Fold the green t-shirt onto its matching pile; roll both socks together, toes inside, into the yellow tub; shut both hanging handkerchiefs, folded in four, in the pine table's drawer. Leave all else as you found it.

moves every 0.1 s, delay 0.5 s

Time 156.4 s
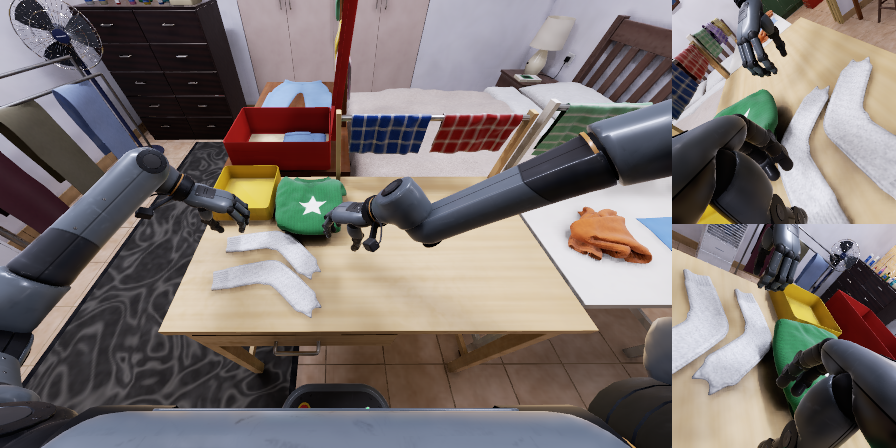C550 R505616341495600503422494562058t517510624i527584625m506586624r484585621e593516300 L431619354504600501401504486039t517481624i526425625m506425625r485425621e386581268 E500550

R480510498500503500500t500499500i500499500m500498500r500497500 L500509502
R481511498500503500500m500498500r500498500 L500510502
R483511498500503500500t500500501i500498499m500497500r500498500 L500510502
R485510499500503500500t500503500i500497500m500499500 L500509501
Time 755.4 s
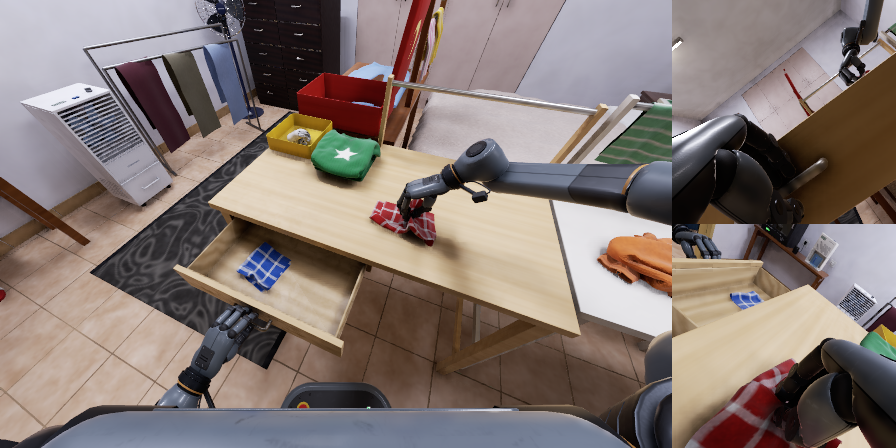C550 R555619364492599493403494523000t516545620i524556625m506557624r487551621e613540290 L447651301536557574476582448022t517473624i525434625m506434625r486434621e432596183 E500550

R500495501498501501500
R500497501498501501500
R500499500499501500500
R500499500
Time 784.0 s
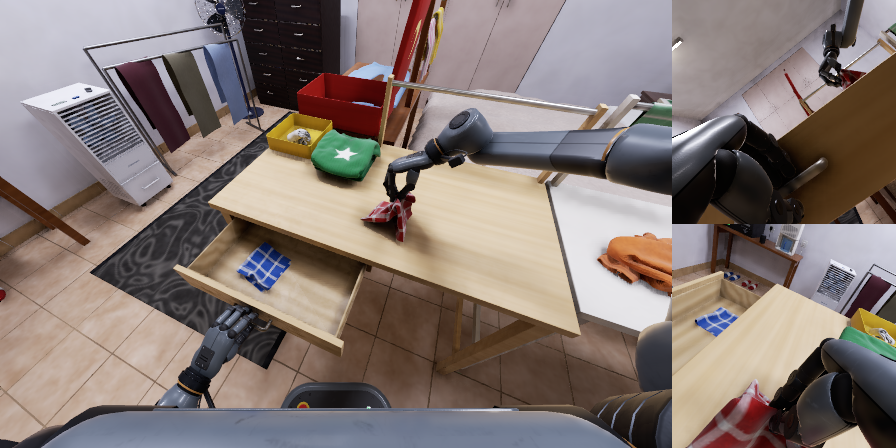C550 R543606370488597477409499542000t516537624i524551625m506552626r487548621e605534298 L447651301536558574476582447022t517473624i525434625m506434625r486434621e432596183 E500550

R502490495496499500500
R502491493496499500500
R502491493497499499500
R502492493497499499500
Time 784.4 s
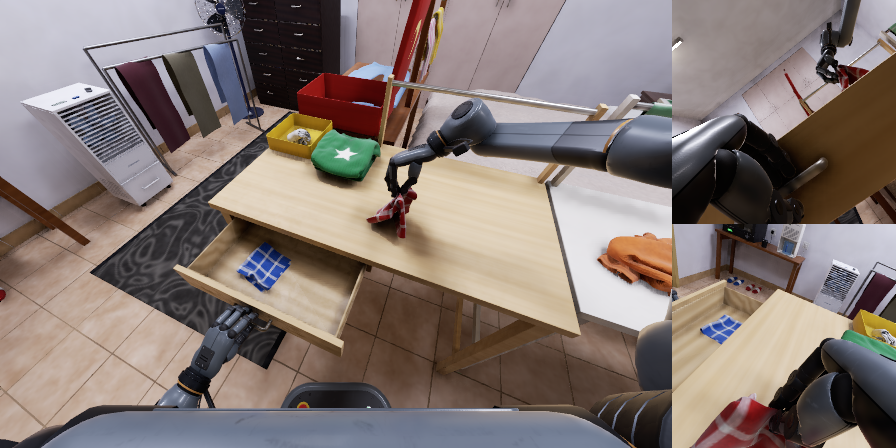C550 R543601369488595472409500541000t516537624i524551625m506552626r487548621e604533298 L447651301536558574476582447022t517473624i525434625m506434625r486434621e432596183 E500550

R501493494496498500500
R501495496496499500500
R500497497496499500500
R500498498
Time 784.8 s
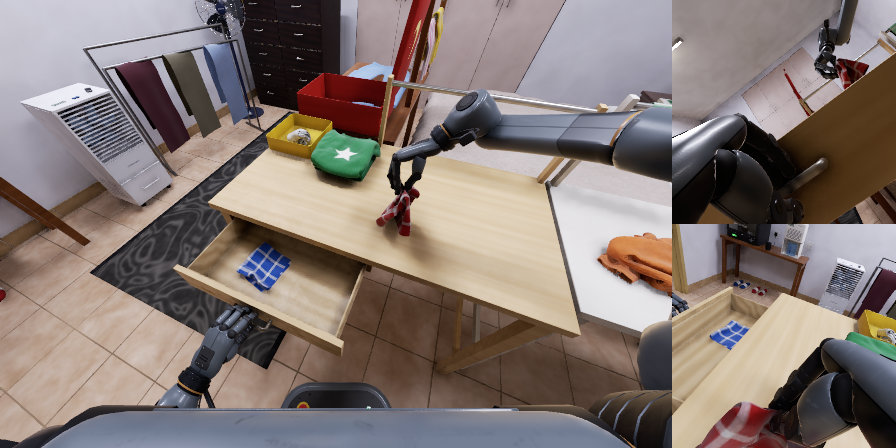C550 R544597367488593466408503540000t515537624i524551625m506553626r487548621e604531298 L447651301536558574476582448022t517473624i525434625m506434625r486434621e432596183 E500550

hold
hold
hold
hold
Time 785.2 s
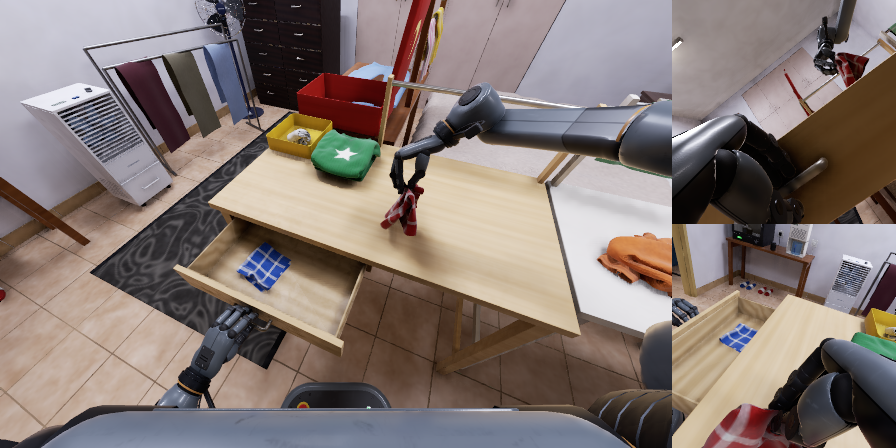C550 R545594365489592462408505538000t514538624i524551625m506553626r487548621e604529297 L447651301536558574476582448022t517473624i525434625m506434625r486434621e432596183 E500550

hold
hold
hold
hold
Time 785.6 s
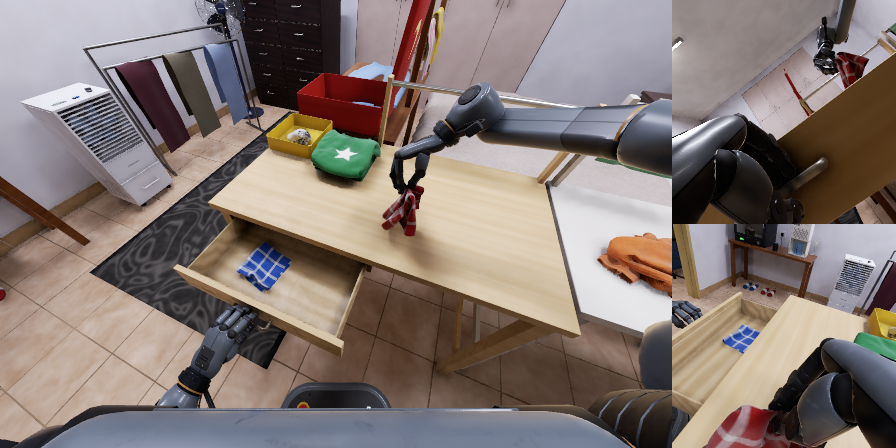C550 R545594364490591460407506538000t514538624i524551625m506553626r487548621e604529298 L447651301536558574476582448022t517473624i525434625m506434625r486434621e432596183 E500550

hold
hold
hold
hold
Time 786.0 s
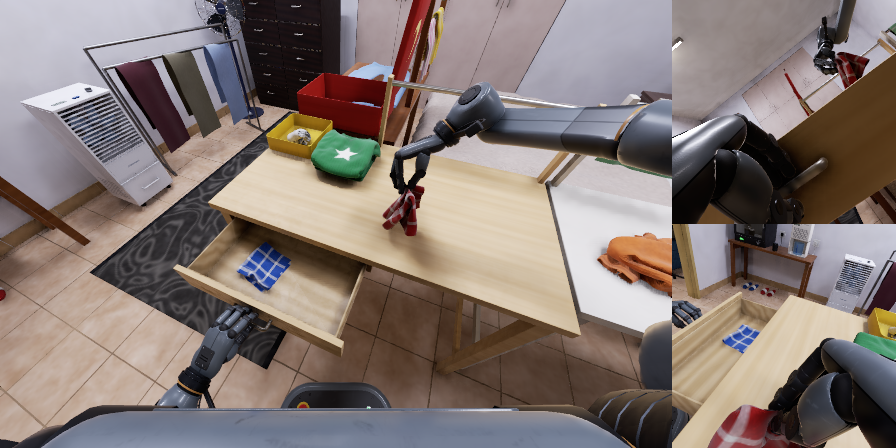C550 R545594364489591460408506538000t514538624i524551625m506553626r487548621e604529298 L447651301536558574476582447022t517473624i525434625m506434625r486434621e432596183 E500550

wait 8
R500500498499499499500
R500500496497499498500
R499500493496499498500
R499500488496499499500
R499500484496499499500
R499499482496498498500
R498499480497498498500
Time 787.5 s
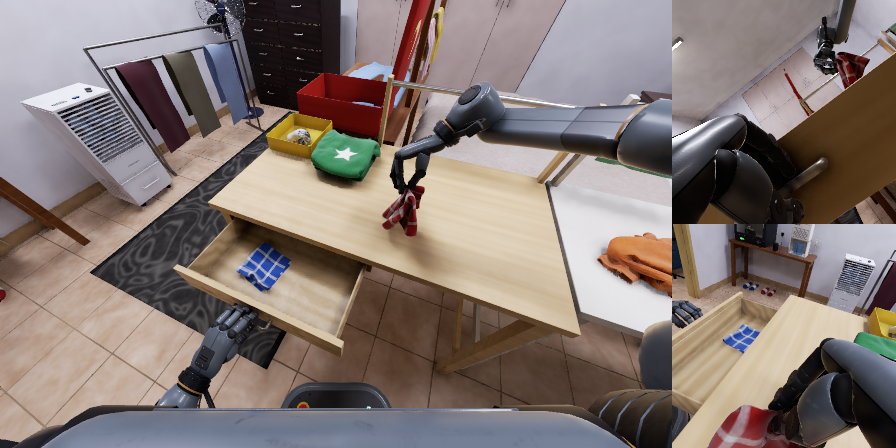C550 R545594364490591460407506537000t514538624i524551625m506553626r487548621e603529298 L447651301536558574476582448022t517473624i525434625m506434625r486434621e432596183 E500550

R497499478497499498500
R497499476496499498500
R497499476496499499500e505492492
R497500477496498499500
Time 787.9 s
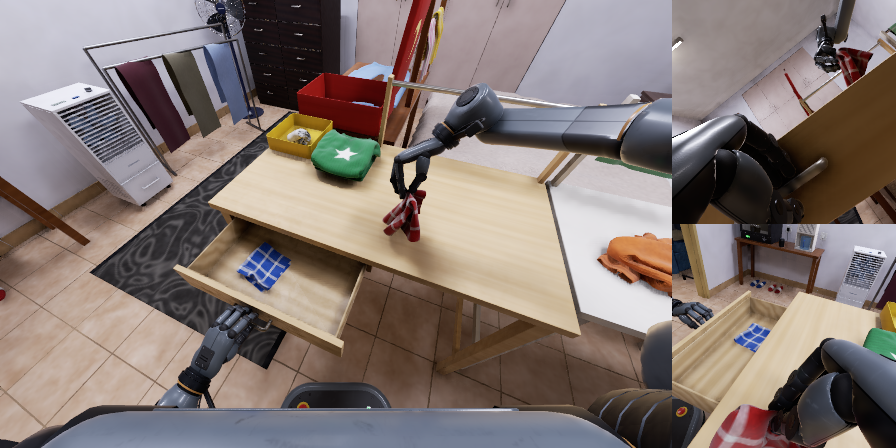C550 R545594359493589454407511535000t514538624i524551625m506553626r487548621e604528297 L447651301536558574476582448022t517473624i525434625m506434625r486434621e432596183 E500550

R497500477496498498500
R496500478496499498500
R496499480496499499500
R495500480497499499500
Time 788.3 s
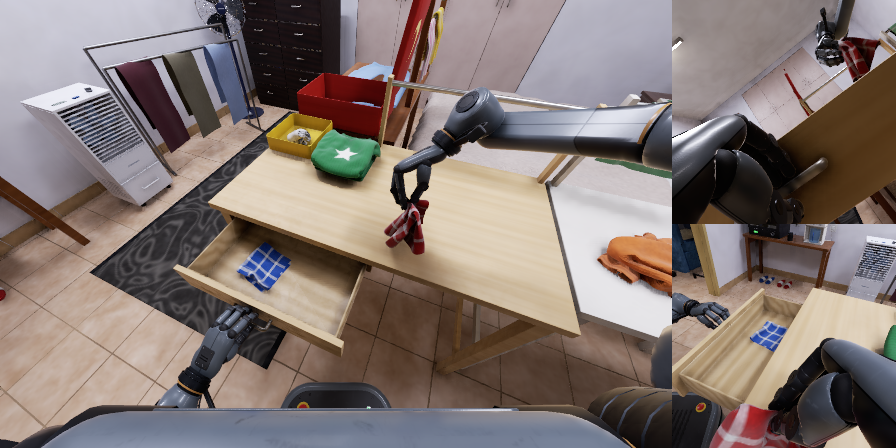C550 R544593349497586450407515532000t514538624i524551625m506553626r487548621e607526293 L447651301536557574476582448022t517473624i525434625m506434625r486434621e432596183 E500550

R495501481498499499500
R495501480498499499500
R494501479498499499500
R494502479498499499500
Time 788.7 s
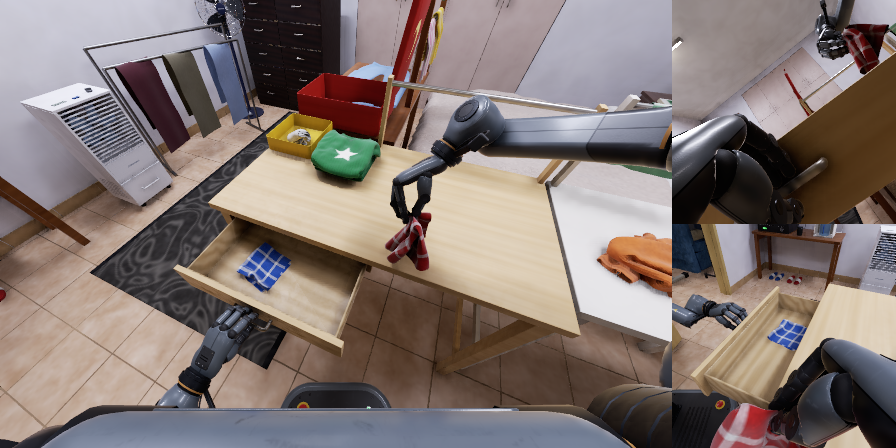C550 R542593339500584445406519529000t514538624i524551625m506553626r487548621e609523290 L447652301536557574476582448022t517473624i525434625m506434625r486434621e432596183 E500550

R493503478498499499500
R493503479498499499500
R494503479498499499500
R494505480499499499500
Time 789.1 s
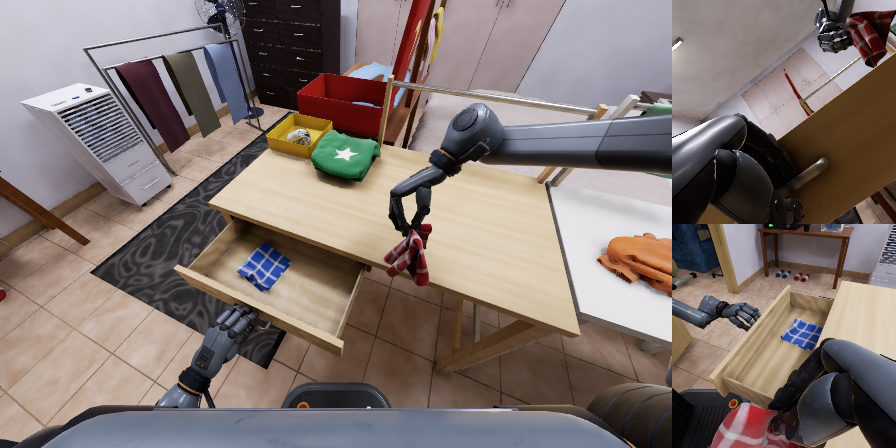C550 R540594330502582442406522527000t514538624i524551625m506553626r487548621e611522287 L447652301536557574476582448022t517473624i525434625m506434625r486434621e432596183 E500550

R494505482499499499500
R495505483498499499500
R495505486498499499500
R495506489498499499500
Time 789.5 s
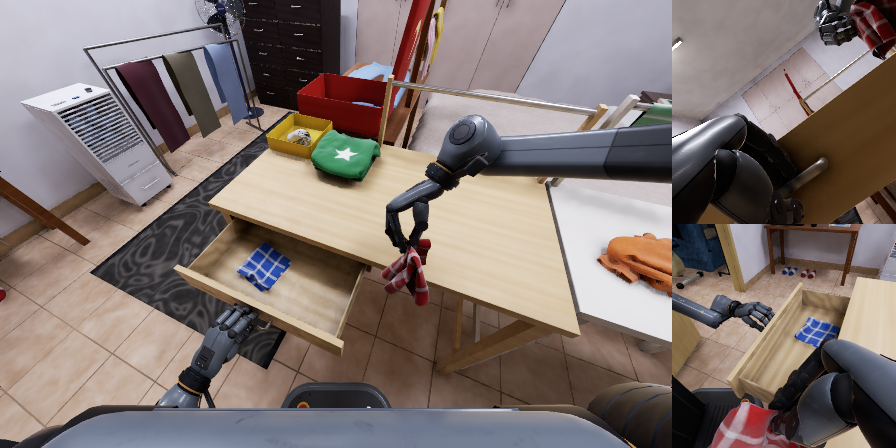C550 R537595320505580440406524525000t514538624i524551625m506553626r487548621e613522284 L447652301536557574476582448022t517473624i525434625m506434625r486434621e432596184 E500550

R496507490498499499500
R497509493
R496512495e496500505
R495516496
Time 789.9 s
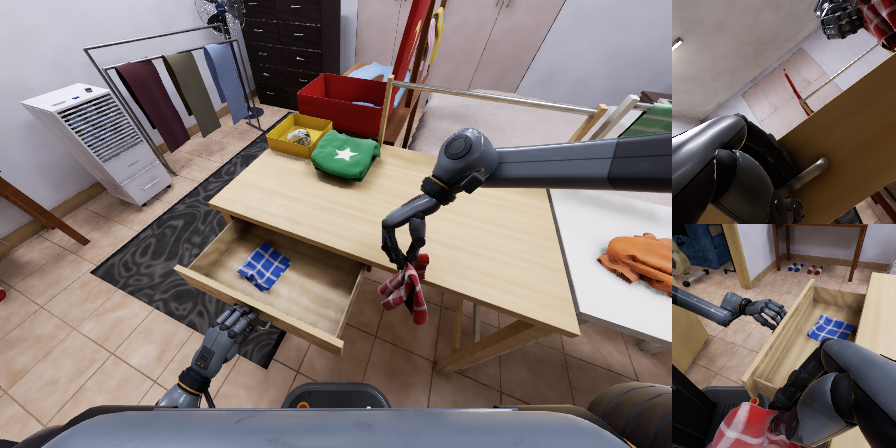C550 R535597312507579439406526523000t514538624i524551625m506553626r487548621e614522282 L447652301536558574476582448022t517473624i525434625m506434625r486434621e432596184 E500550

R495519497
R495521498
R496519499
R497514499
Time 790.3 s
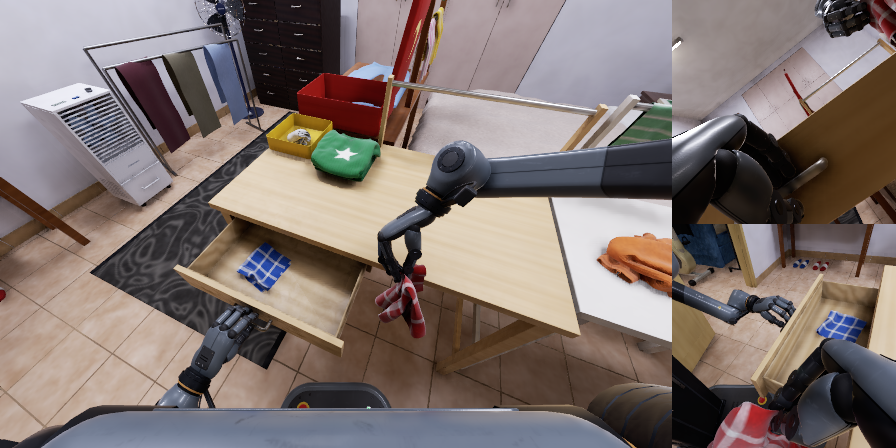C550 R533600308509577437406528521000t514538624i524551625m506553626r487548621e614523284 L447652301536558574476582448022t517473624i525434625m506434625r486434621e432596183 E500550

R497510499
hold
R500501500
hold
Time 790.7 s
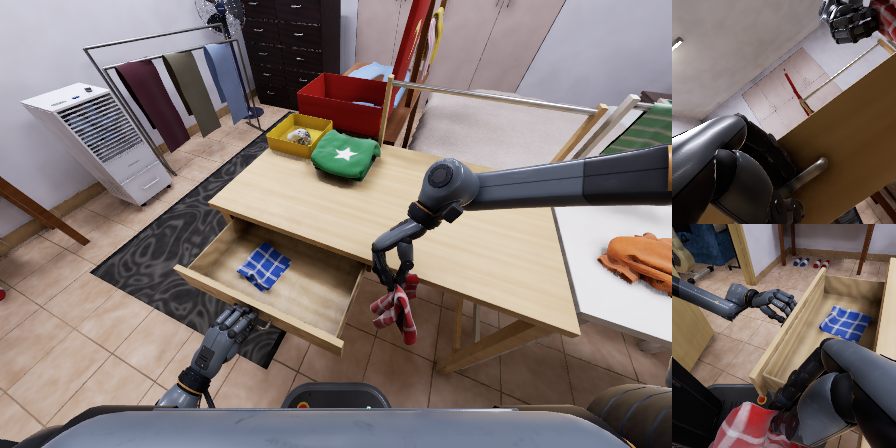C550 R531608306509577437406528521000t514538624i524551625m506553626r487548621e611524287 L447651301536558574476582447022t517473624i525434625m506434625r486434621e432596183 E500550

hold
R500500500
R500500500500500499500
hold
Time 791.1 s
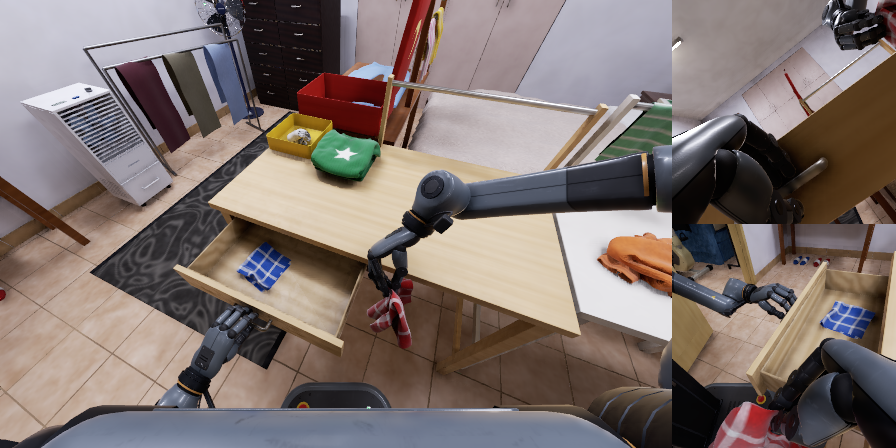C550 R530613306509577437406528521000t514538624i524551625m506553626r487548621e610526290 L447651301536558574476582447022t517473624i525434625m506434625r486434621e432596183 E500550

hold
hold
hold
hold
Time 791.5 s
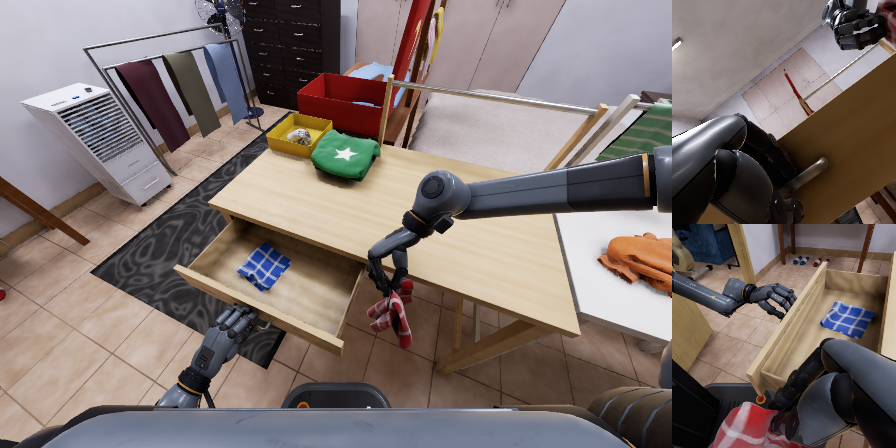C550 R530613306509577437406528521000t514538624i524551625m506553626r487548621e610526289 L447651301536558574476582447022t517473624i525434625m506434625r486434621e432596183 E500550

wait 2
R500503500
R499506500
R499510500
R499514500
R499517500
R498518500
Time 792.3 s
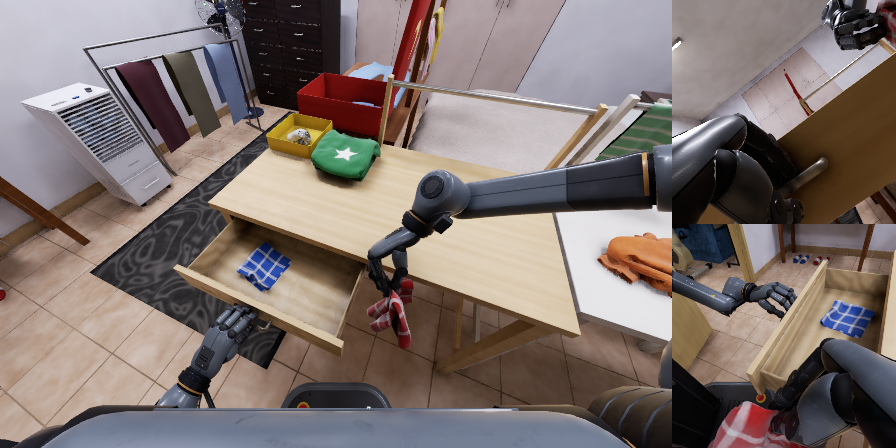C550 R530613306509577437407529521000t514538624i524551625m506553626r487548621e610526290 L447651301536558574476582448022t517473624i525434625m506434625r486434621e432596183 E500550

R498518500
R498517500
R498514500
R497510501
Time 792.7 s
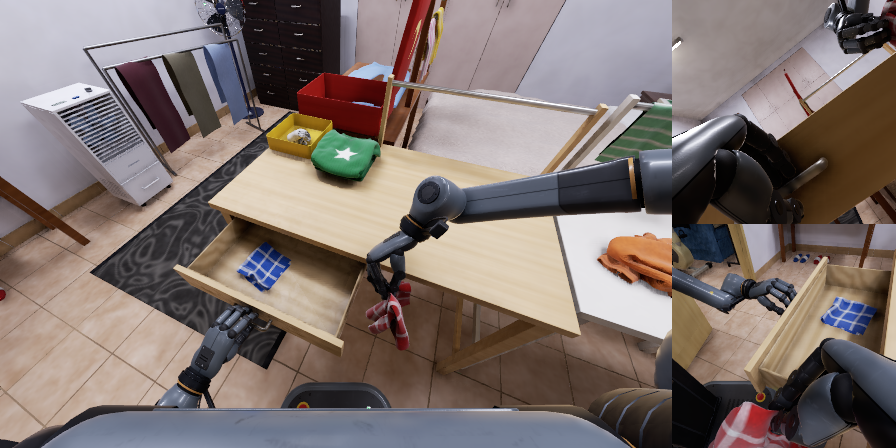C550 R530617306509577437407529521000t514538624i524551625m506553626r487548621e609528292 L447651301536558574476582447022t517473624i525434625m506434625r486434621e432596183 E500550

R497507502501499499500
R496505502502499499500
R494503502502499499500
R493503503
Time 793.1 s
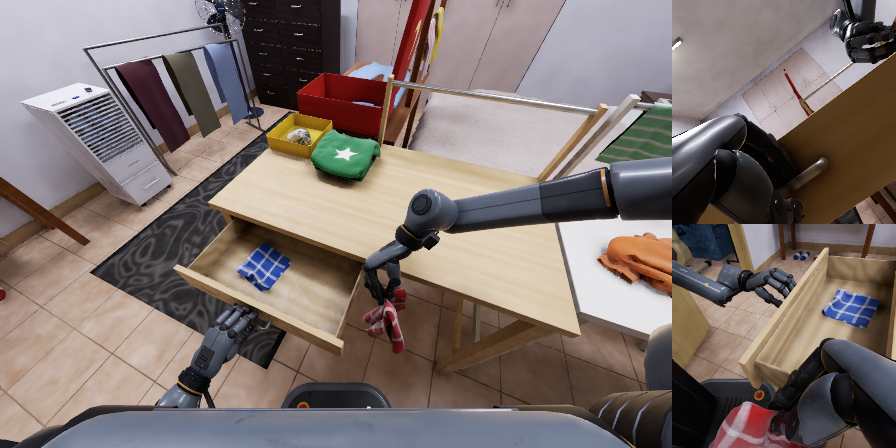C550 R529625306509577437407529521000t514538624i524551625m506553626r487548621e608532295 L447651301536558574476582447022t517473624i525434625m506434625r486434621e432596183 E500550

R493503505501500498500
R492502505501499498500
R490502506502499498500
R489502506
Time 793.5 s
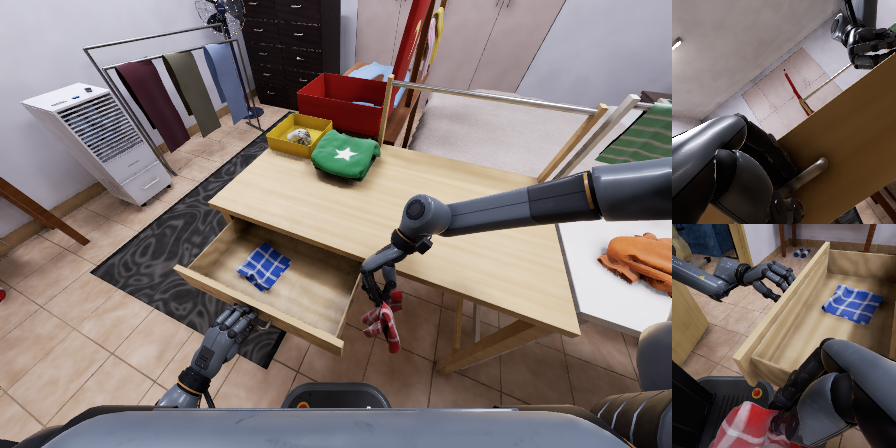C550 R527629307510578438407529521000t514538624i524551625m506553626r487548621e606534297 L447651301536558574476582447022t517473624i525434625m506434625r486434621e432596183 E500550

R490502506501499499500
R490502507502499499500
R489501507502499498500
R489501506
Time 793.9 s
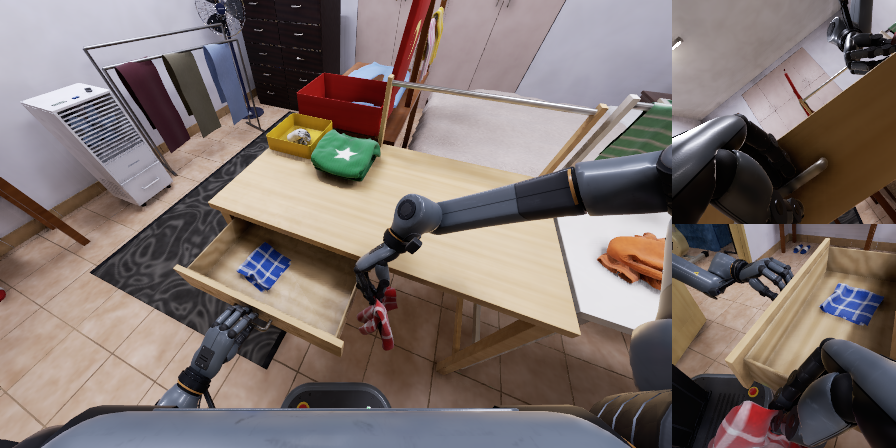C550 R524630309513578439407531520000t514538624i524551625m506553626r487548621e602534300 L447651301536558574476582447022t517473624i525434625m506434625r486434621e432596183 E500550

R489502506501500499500
R490502506502499499500
R491501505502499498500
R491502504
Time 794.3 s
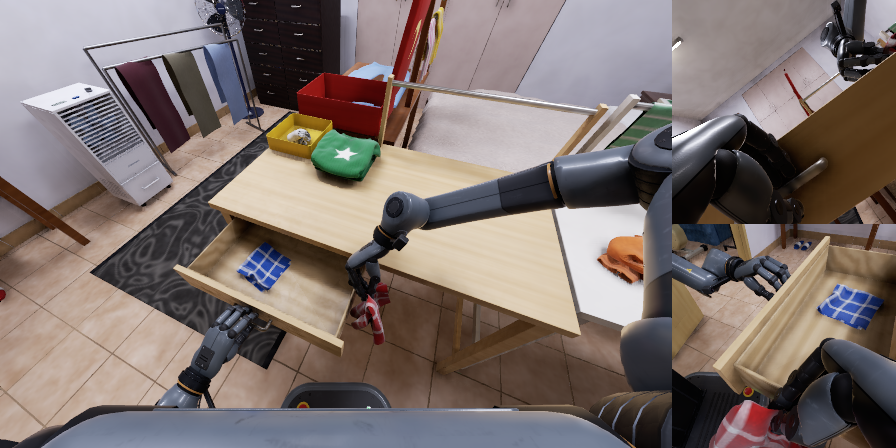C550 R520631312515579441407532520000t514538624i524551625m506553626r487548621e598535304 L447651301536558574476582447022t517473624i525434625m506434625r486434621e432596183 E500550

R492503504502499498500
R492503504503499498500
R491502504503500498500
R491503504503500498500
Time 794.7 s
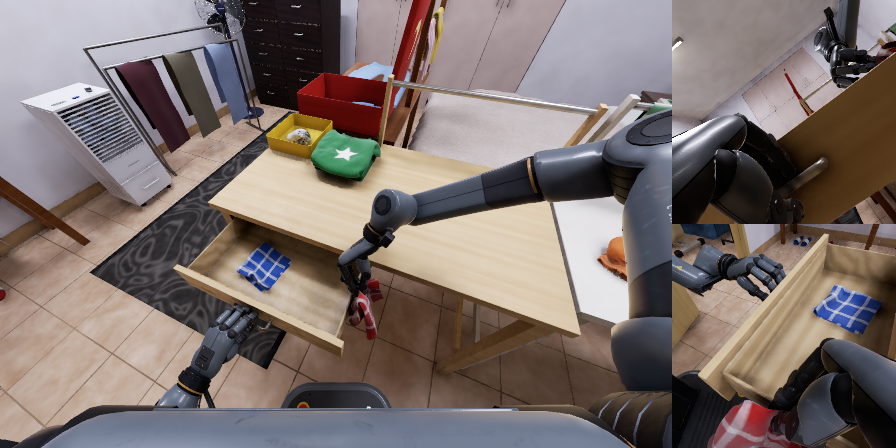C550 R515632315517580443408534519000t514538624i524551625m506553626r487548621e593535307 L447651301536558574476582447022t517473624i525434625m506434625r486434621e432596183 E500550

R491503504503499498500
R492503503503499498500
R492503503503499498500
R493503503503500498500
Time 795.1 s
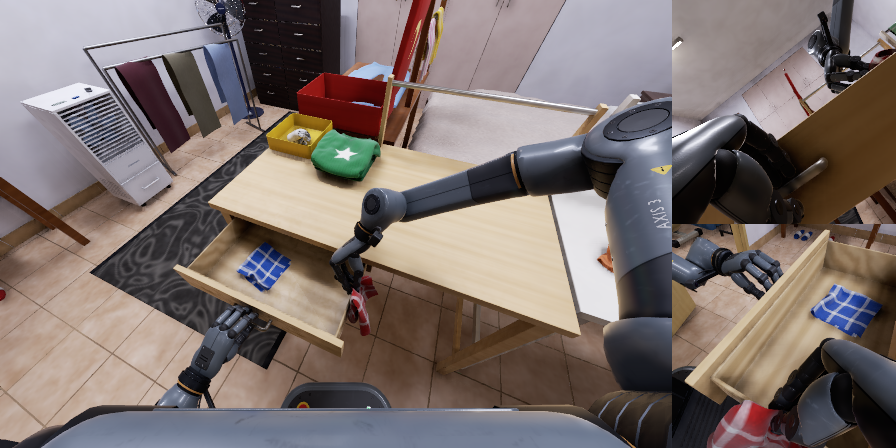C550 R511633316521581445409536519000t514538624i524551625m506553626r487548621e588535310 L447651301536558574476582447022t517473624i525434625m506434625r486434621e432596183 E500550

R494503503503500499500
R495502502504499499500
R496501501503499498500
R497500500503499498500
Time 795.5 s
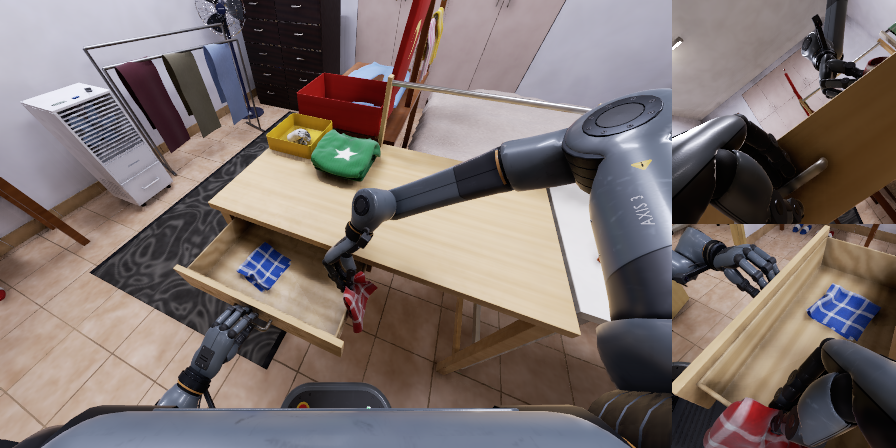C550 R507634318524583449410538520000t514538624i524551625m506553626r487548621e583534312 L447651301536558574476582447022t517473624i525434625m506434625r486434621e432596183 E500550

R499500501
hold
hold
hold
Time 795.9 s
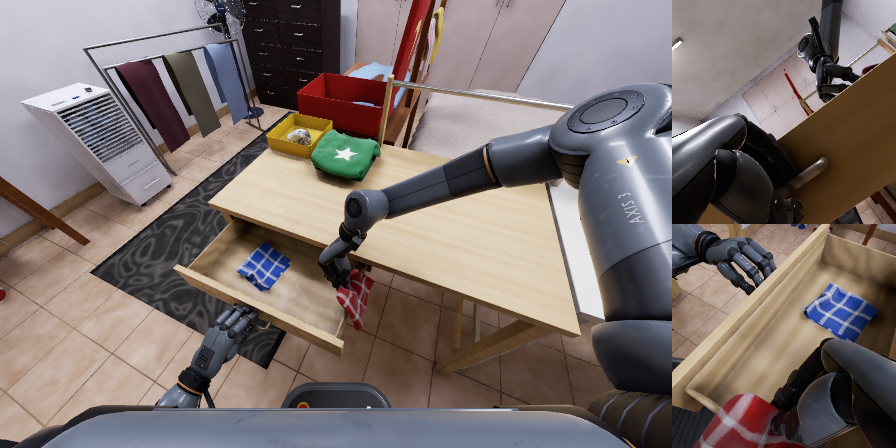C550 R505635319526585453410539521000t514538624i524551625m506553626r487548621e579533313 L447651301536558574476582447022t517473624i525434625m506434625r486434621e432596183 E500550

hold
hold
hold
hold
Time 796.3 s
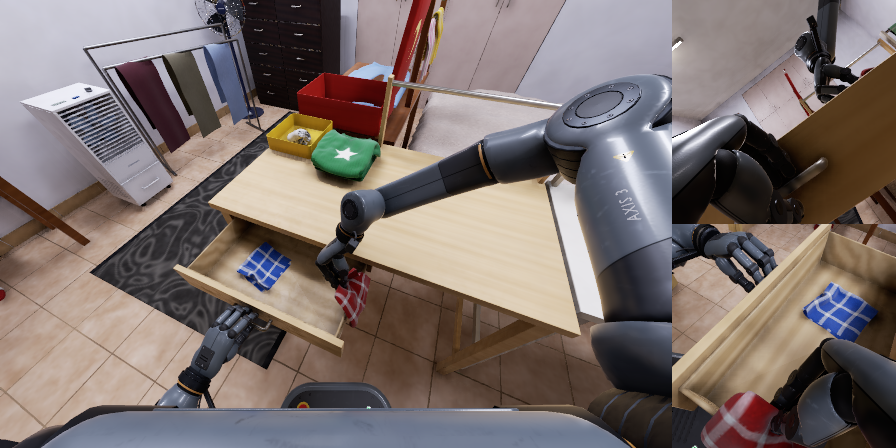C550 R504636320528585456411540521000t514538624i524551625m506553626r487548621e577531313 L447651301536558574476582447022t517473624i525434625m506434625r486434621e432596183 E500550

R499501500501500499500
R498502500502501499500
R498503500502501499500
R498504501502500498500
R497506502502500498500
R495507502503500499500
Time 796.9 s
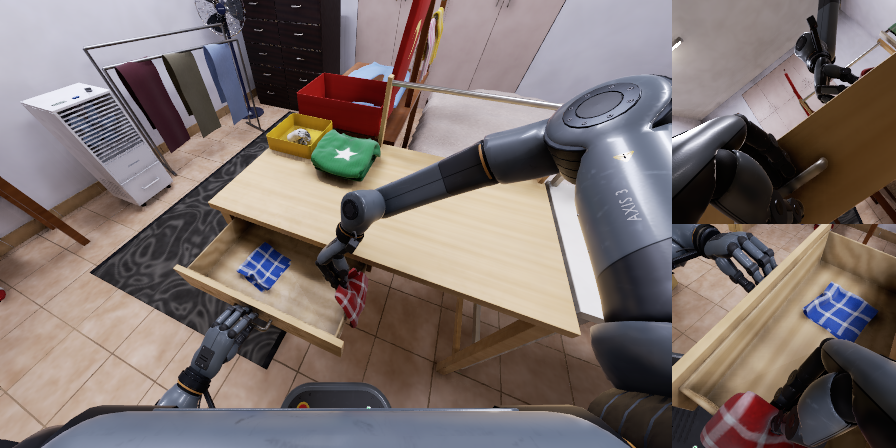C550 R504636320528585456411540521000t514538624i524551625m506553626r487548621e577532313 L447651301536558574476582447022t517473624i525434625m506434625r486434621e432596183 E500550

R495508501503500499500
R494508501502500499500
R494509502502500499500
R494509503502500498500
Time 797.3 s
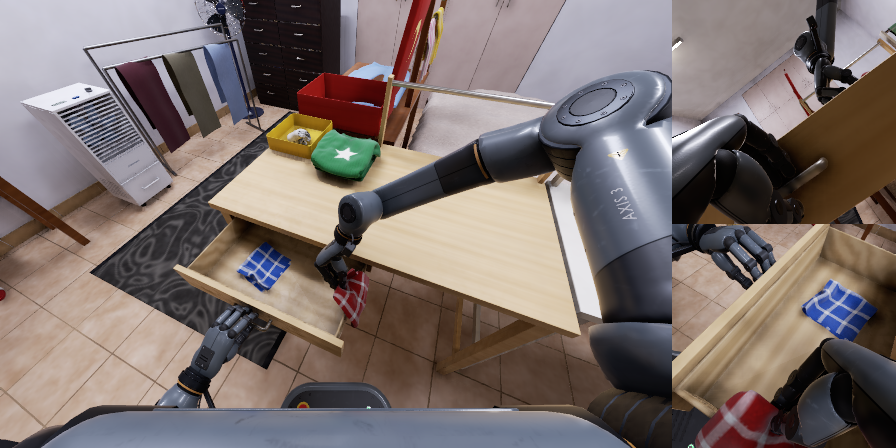C550 R503637320529586458412541523000t514538624i524551625m506553626r487548621e575531314 L447651301536558574476582448022t517473624i525434625m506434625r486434621e432596183 E500550

R494509502502501498500
R493509502503501499500
R493508503503500499500
R494508502502500499500
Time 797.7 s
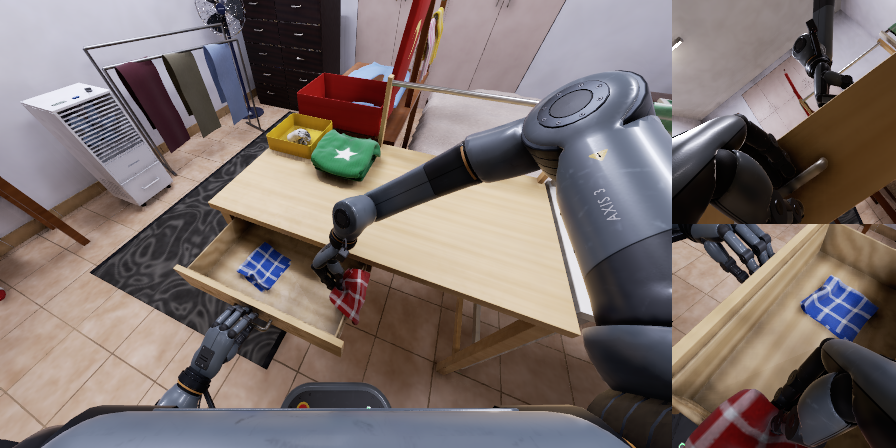C550 R501640321531587461413542525000t514538624i524551625m506553626r487548621e571531315 L447651301536558574476582448022t517473624i525434625m506434625r486434621e432596183 E500550

R494507502502500499500
R494506502503500499500
R493505502503500499500
R493505503502500499500
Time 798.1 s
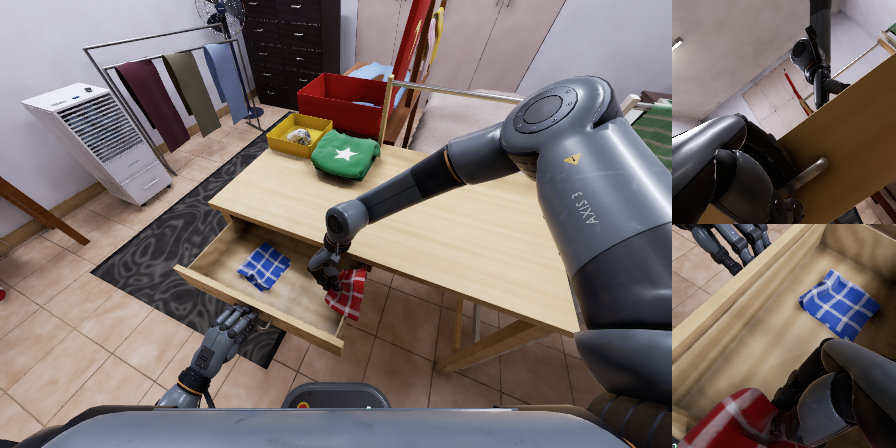C550 R498645322532587463414543527000t514538624i524551625m506553626r487548621e565533316 L447651301536558574476582447022t517473624i525434625m506434625r486434621e432596183 E500550

R493504503
R492505503501500500500
R491505504502500500500
R491504504502500499500
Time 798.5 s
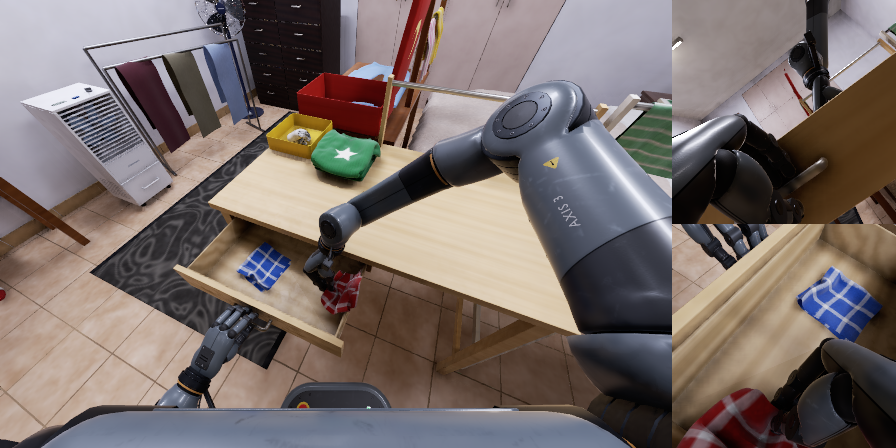C550 R496648323534588466415544528000t514538624i524551625m506553626r487548621e561534317 L447651301536558574476582447022t517473624i525434625m506434625r486434621e432596183 E500550

R490504503502499499500
R490504503
R491504504501500500500
R491504504502500500500
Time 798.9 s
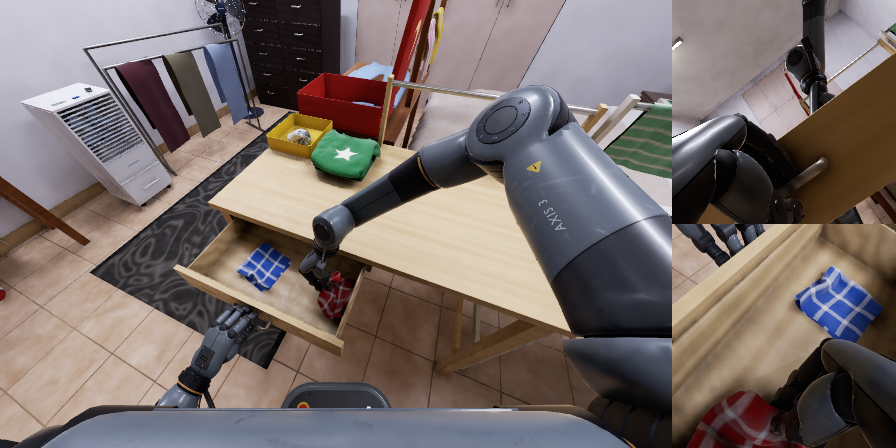C550 R492650324535588468415544529000t514538624i524551625m506553626r487548621e556535317 L447651301536558574476582447022t517473624i525434625m506434625r486434621e432596183 E500550

R491504504502500499500
R492503503502500499500
R493502503
R493502503502499500500
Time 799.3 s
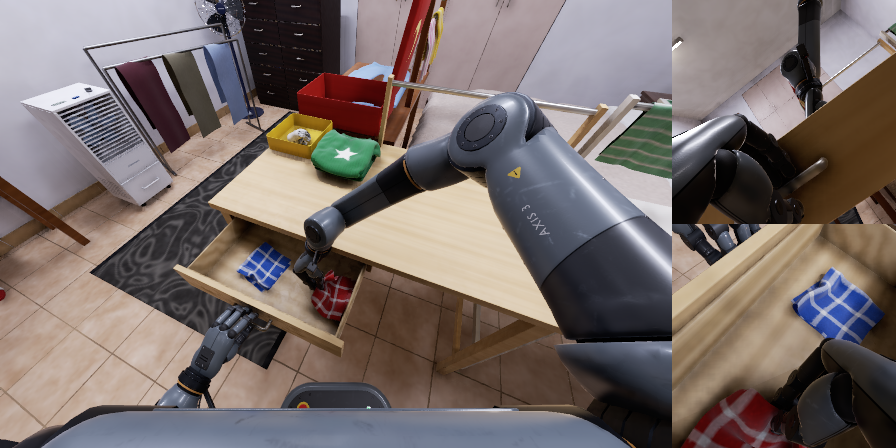C550 R489652326536588470415544529000t514538624i524551625m506553626r487548621e552537317 L447651301536558574476582447022t517473624i525434625m506434625r486434621e432596183 E500550

R494502502
R496502502501500499500
R497502501501500499500
R498501501502500499500
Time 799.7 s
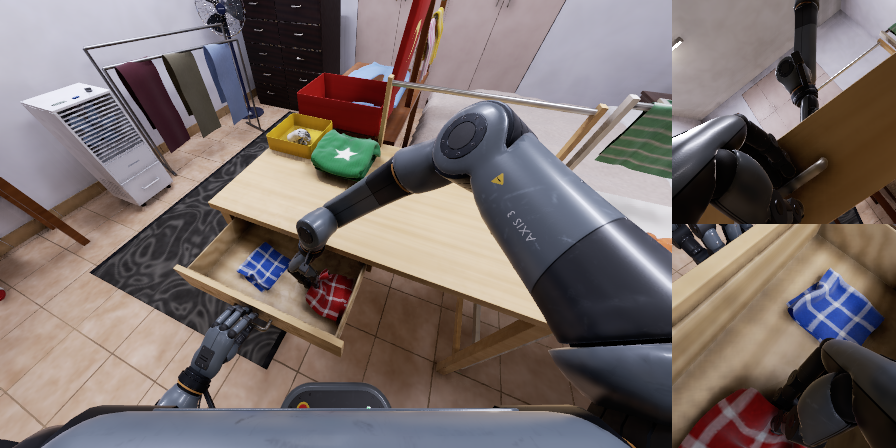C550 R485654328537589472416545531000t514538624i524551625m506553626r487548621e547539317 L447651301536558574476582447022t517473624i525434625m506434625r486434621e432596183 E500550

hold
hold
R499499500503500503500i498479490
R497499500505500505500t506528488i499484493m500489495r500501500
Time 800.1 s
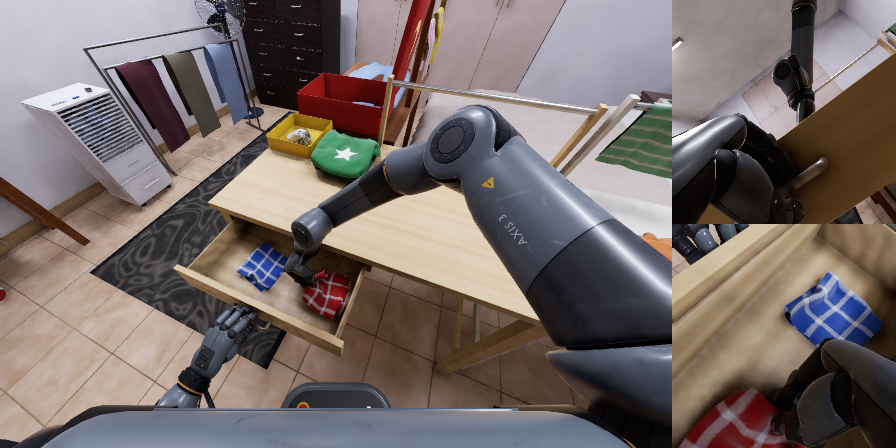C550 R482655329538589474416545531000t514538624i524551625m506553626r487548621e544540317 L447651301536558574476582447022t517473624i525434625m506434625r486434621e432596183 E500550

R496499501504500503500t504510496i500498498m500500497r499508500
R496500502502500501500t503503499i500502499m500501498r499506500
R496500502t502496500i501509499m500507499r499510500
R496500501t502498500i500505499m500503499r500503500
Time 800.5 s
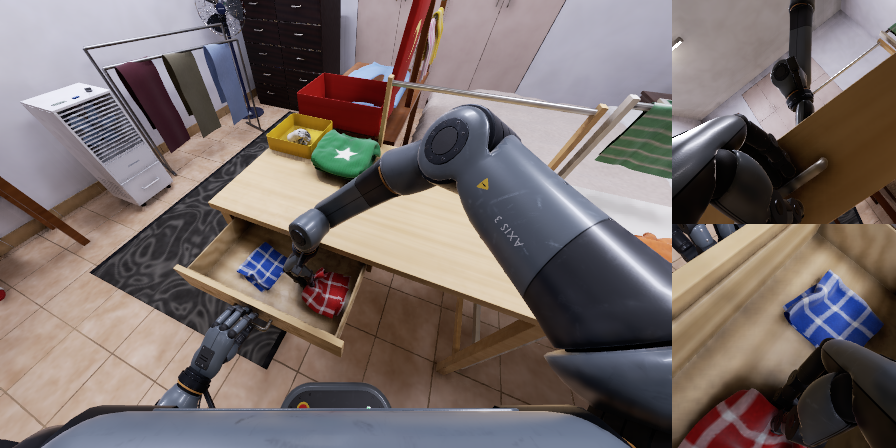C550 R482655329539589476416545532000t514538624i524551625m506553626r487548621e543539316 L447651301536558574476582448022t517473624i525434625m506434625r486434621e432596183 E500550

R496500501t501492501i501509500m500507500r499507500
R496500501500500501500t500496500i500503500m500502500r500503500
R496500502501500504500t500492500i501506500m500507500r499508500
R496500502503500507500t500498500i500501500m500502500r500503500
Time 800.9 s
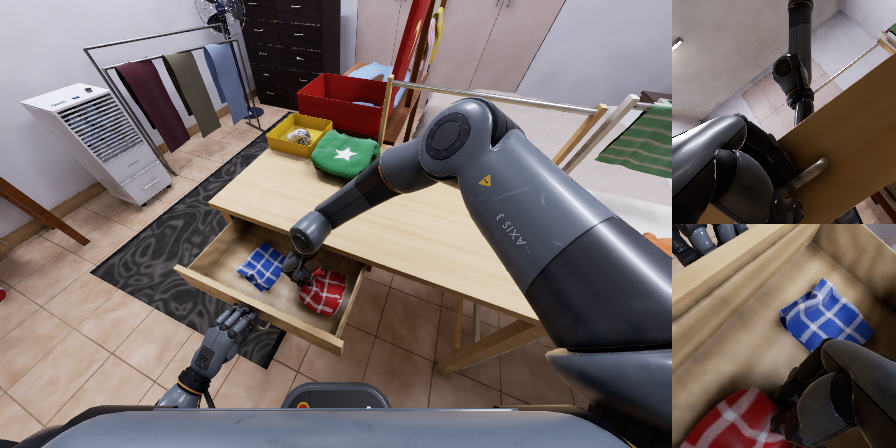C550 R480655330535592481414539534000t515539623i524554625m506555625r487553621e542537316 L447651301536557574476582448022t517473624i525434625m506434625r486434621e432596183 E500550

R496500501503500508500t500493500i501506500m500507500r499507500
R497500501503500507500t500498500i500502500m500502500r500503500
R496500502502500506500t500494500i501506500m500506500r499506500
R496501501502500506500t500498500i500502500m500502500r500502500
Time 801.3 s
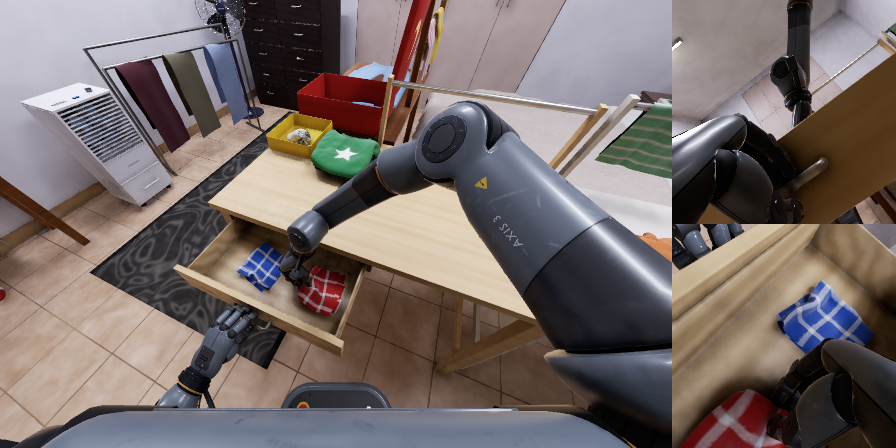C550 R478655330534592481414539534012t517533624i525562624m506561624r486561621e542538316 L447651301536558574476582448022t517473624i525434625m506434625r486434621e432596183 E500550

R496501502502500506500t500494500i501506500m500506500r500505500
R496501502502500505500m500504500
hold
hold
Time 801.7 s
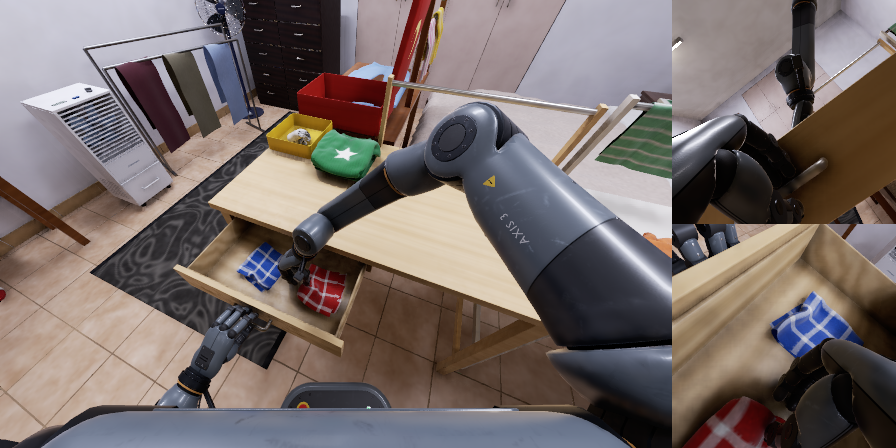C550 R476655331524596485411528535023t517527624i525567624m506567624r486567621e545539317 L447651301536558574476582448022t517473624i525434625m506434625r486434621e432596183 E500550

hold
R500497500
R500494500
R499490500
